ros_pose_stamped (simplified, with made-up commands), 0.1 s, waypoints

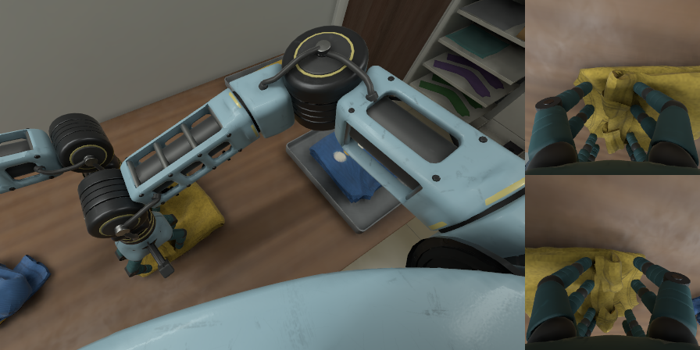R 277 166 41, -1 11 -99, -47 87 11, 54, tips 18 -35 131, 19 35 131, -19 35 131, -19 -35 131. L 374 210 42, -8 9 -99, 41 -90 -12, 54, tips 19 35 131, 19 -35 131, -19 -35 131, -19 35 131. Base. Head -14 60. Camera 118 -15 542, 48 -12 -87, -25 -97 0
right_pose: {position: {x: 0.2770, y: 0.1656, z: 0.0412}, orientation: {x: -0.244, y: 0.968, z: 0.057, w: 0.007}}
right_gripper: {position: 0.0544}
right_thumb: {thumb_x: 0.0184, thumb_y: -0.0352, thumb_z: 0.1313}
right_index: {index_x: 0.0186, index_y: 0.0354, index_z: 0.1311}
right_middle: {middle_x: -0.0186, middle_y: 0.0354, middle_z: 0.1313}
right_ring: {ring_x: -0.0186, ring_y: -0.0353, ring_z: 0.1314}
left_pose: {position: {x: 0.3735, y: 0.2102, z: 0.0416}, orientation: {x: -0.975, y: -0.214, z: 0.032, w: 0.052}}
left_gripper: {position: 0.0539}
left_thumb: {thumb_x: 0.0186, thumb_y: 0.0354, thumb_z: 0.1314}
left_index: {index_x: 0.0186, index_y: -0.0346, index_z: 0.1312}
left_middle: {middle_x: -0.0186, middle_y: -0.0347, middle_z: 0.1311}
left_ring: {ring_x: -0.0186, ring_y: 0.0349, ring_z: 0.1313}
base: {forward: 0.0000, left: 0.0000, turn_left: 0.000}
head: {pan: -0.250, tilt: 1.049}

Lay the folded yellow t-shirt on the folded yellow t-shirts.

right_pose: {position: {x: 0.2685, y: 0.1849, z: 0.0413}, orientation: {x: -0.244, y: 0.968, z: 0.057, w: 0.007}}
right_gripper: {position: 0.0269}
right_thumb: {thumb_x: 0.0184, thumb_y: -0.0221, thumb_z: 0.1287}
right_index: {index_x: 0.0186, index_y: 0.0152, index_z: 0.1271}
right_middle: {middle_x: -0.0186, middle_y: 0.0157, middle_z: 0.1272}
right_ring: {ring_x: -0.0186, ring_y: -0.0146, ring_z: 0.1274}
left_pose: {position: {x: 0.3650, y: 0.2290, z: 0.0421}, orientation: {x: -0.975, y: -0.214, z: 0.032, w: 0.052}}
left_gripper: {position: 0.0257}
left_thumb: {thumb_x: 0.0186, thumb_y: 0.0218, thumb_z: 0.1288}
left_index: {index_x: 0.0186, index_y: -0.0150, index_z: 0.1271}
left_middle: {middle_x: -0.0186, middle_y: -0.0152, middle_z: 0.1270}
left_ring: {ring_x: -0.0186, ring_y: 0.0154, ring_z: 0.1272}
base: {forward: -0.0001, left: 0.0002, turn_left: 0.000}
head: {pan: -0.253, tilt: 1.048}
